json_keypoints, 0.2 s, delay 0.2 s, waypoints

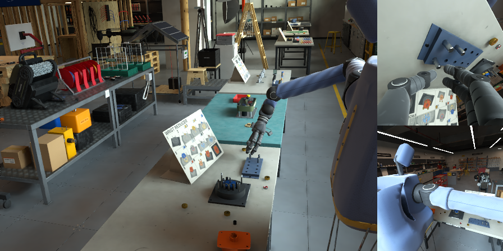R 556 -667 69, 30 58 -76, -45 79 42, 13, tips 0 -19 176, 15 17 178, -15 16 178. Base. Camera 282 1134 871, 31 -89 -33, -95 -31 -5
{"arm": {"points": [520.7, -736.2, 160.8, 563.8, -679.9, 62.6, 548.9, -654.0, 76.3], "thumb": [0.0, -18.7, 176.4], "index": [15.2, 16.9, 178.4], "middle": [-15.2, 16.4, 177.9]}, "base": [0.0, 0.0, 0.000]}

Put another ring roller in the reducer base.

{"arm": {"points": [520.9, -735.0, 162.3, 563.5, -679.6, 63.4, 548.9, -653.9, 76.8], "thumb": [0.0, -17.9, 176.3], "index": [15.2, 17.5, 178.4], "middle": [-15.2, 16.6, 178.0]}, "base": [-0.1, -0.1, 0.000]}
